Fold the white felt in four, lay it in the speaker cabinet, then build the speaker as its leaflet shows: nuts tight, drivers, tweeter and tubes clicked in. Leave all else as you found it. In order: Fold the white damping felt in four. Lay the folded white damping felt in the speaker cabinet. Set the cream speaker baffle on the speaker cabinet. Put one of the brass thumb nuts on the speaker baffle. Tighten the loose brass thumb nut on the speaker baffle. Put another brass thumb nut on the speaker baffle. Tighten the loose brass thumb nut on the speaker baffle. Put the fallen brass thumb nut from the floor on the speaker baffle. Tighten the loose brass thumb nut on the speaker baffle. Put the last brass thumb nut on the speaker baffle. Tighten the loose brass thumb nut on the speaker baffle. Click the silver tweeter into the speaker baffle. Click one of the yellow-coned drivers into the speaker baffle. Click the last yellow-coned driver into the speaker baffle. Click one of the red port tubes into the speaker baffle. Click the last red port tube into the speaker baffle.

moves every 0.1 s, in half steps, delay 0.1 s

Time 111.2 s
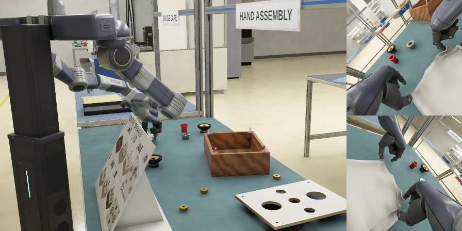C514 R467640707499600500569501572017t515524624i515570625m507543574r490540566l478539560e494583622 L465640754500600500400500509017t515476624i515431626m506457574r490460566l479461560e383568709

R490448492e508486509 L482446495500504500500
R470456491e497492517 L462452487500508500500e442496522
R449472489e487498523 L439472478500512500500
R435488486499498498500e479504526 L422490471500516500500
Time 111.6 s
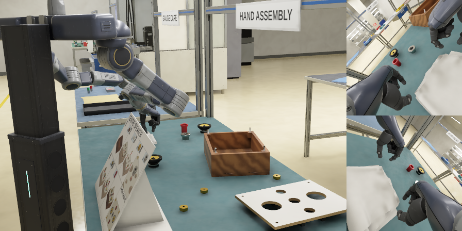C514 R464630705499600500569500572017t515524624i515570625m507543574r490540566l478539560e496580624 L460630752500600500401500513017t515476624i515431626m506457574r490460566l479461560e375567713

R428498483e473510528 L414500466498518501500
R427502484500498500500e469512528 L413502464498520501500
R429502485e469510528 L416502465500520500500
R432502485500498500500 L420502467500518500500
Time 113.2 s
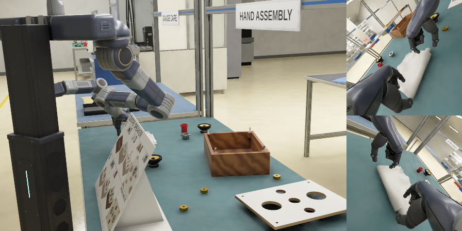C514 R438636702504600505565494576031t515515624i515579626m507544574r490540566l478539560e483585633 L428635741506600498407507535031t515485624i515421626m506456574r490460566l479461560e343579706

R509528506508498494500 L507530500496496491500
R504524502505498497500 L506524498
R502522499 L501520497501500497500
R501520497 L498518497
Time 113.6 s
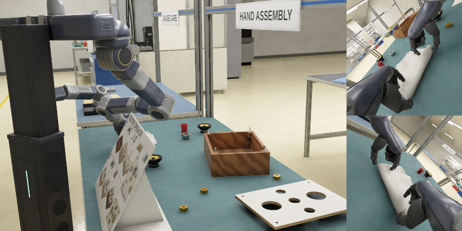C514 R440642703508599509563488577032t515514624i515579625m507544574r490540566l478539560e483586632 L430642741512599496406512533032t515486624i515421626m506456574r490460566l479461560e345582704

R501518497 L501518497
R501514497 L501514497
L501506497
R501506497
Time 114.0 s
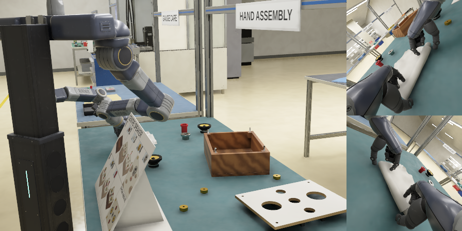C514 R440645703507599510563488577032t514515624i515579625m507544574r490540566l478539560e482587631 L430645741512599496407513533032t515486624i515421626m506456574r490460566l479461560e346583703

hold
Rt501499501
hold
R503506501502500499500t501505501i501495500 L501504497t500494500i500505500
R504506502503500498500t501505500 L505504497499498498500
R507506503502500496500t501505500i500495500 L508504494498498497500i500506500
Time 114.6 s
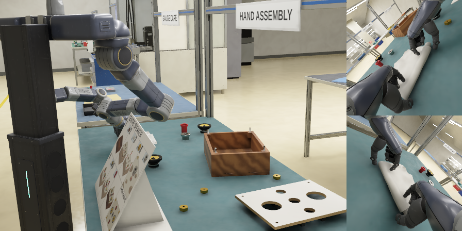C514 R440645703507599510563488577031t514515625i515578626m507544574r490540566l478539560e482587631 L430645741512599496406512533032t515486624i515421626m506456574r490460566l479461560e346583703

R509508506504500495500i500495500 L508504494499500496500t500494500i500506500
R510508508i500495500 L511504495499500496500t501494500i500506500e501498502
R511508505t502502500i500494500 L511504495t501499500i500506500
R512508507504500495500t502502500i500494500 L508504494498500497500i500507500
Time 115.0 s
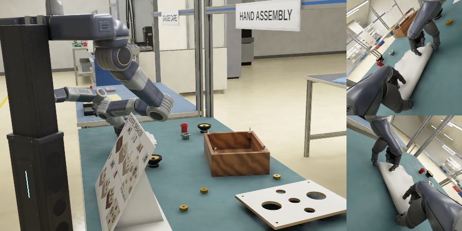C514 R440644704508599511562486577031t513512625i515571626m507544574r490540566l478539560e483586632 L431644740514599496406514532029t514487625i515429626m506456574r490460566l479461560e347583703

R512508507506502494500t502502500i500494500 L508504494497502495500i500507500
R509508506t501502500i500494500 L508504494t500498500i500507500
R509508506t501502500i500494500 L508506494499500498500t500497500i500507500
R509508506i500494500 L510504493t500497500i501507500
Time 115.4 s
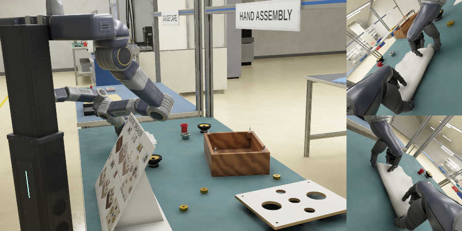C514 R441644705509599512562485577034t514505624i515565626m507544574r490540566l478539560e483586632 L432644740515599495407516533030t515492625i515437626m506456574r490460566l479461560e347583704

R509508506t502503500i501494500 L510504493t500497500i501507500
R511508505i501494500 L510504493t500497500i501507499
R511506505t502504501i501494500 L510504493t500497500i501507499
R511506505t502504501i501494500 L510504493i501506499
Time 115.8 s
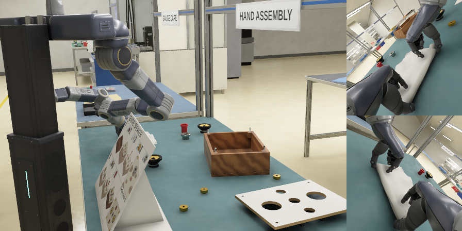C514 R442644706509599512562485577034t513501624i516558626m507544574r490540566l478539560e483586632 L434644740515599495407516532030t515496624i516445626m506456574r490460566l479461560e348583704

R510506508t501503500i501493499 L508502494i501505499
R509506506t501502500i501494498 L508502494t500495500i500503499
R511506505t501506501e503494505 L508502494t501487500i501507497m500500499r500500499l500500499
R512506507t501514501i501491496m500500498r500500498l501500498 L508502494t501478499i502514494m500500497r500500497l500500497
